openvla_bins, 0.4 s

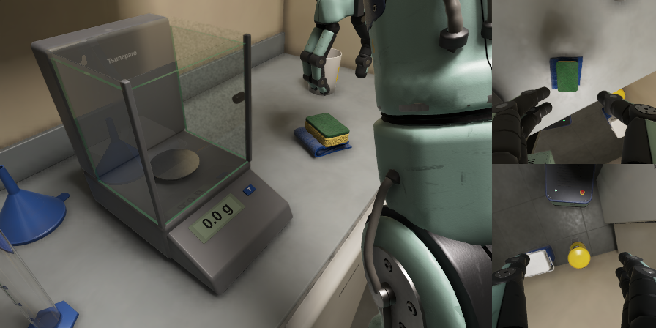R 680 32 376, 2 79 61, -51 -52 68, 152, tips 0 -92 177, 15 90 178, -15 90 178. L 198 -185 676, 13 80 58, 89 -35 28, 83, tips 0 54 177, 15 -52 178, -15 -52 178. Camera 444, -2 -79 -61

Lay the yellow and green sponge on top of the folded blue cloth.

128 128 128 128 128 128 255 128 128 128 128 128 128 128 128 128 130 124 123 128 128 128 139 128 128 128 128 128 128 128 128 128
